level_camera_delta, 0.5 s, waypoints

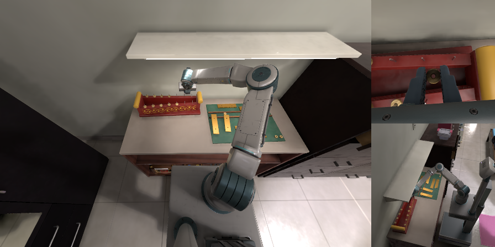R 10 602 695, -2 86 51, 100 -1 5, 19. Base. Camera 775, 0 82 57, 100 0 0

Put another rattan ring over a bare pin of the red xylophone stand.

R423521514500500500498
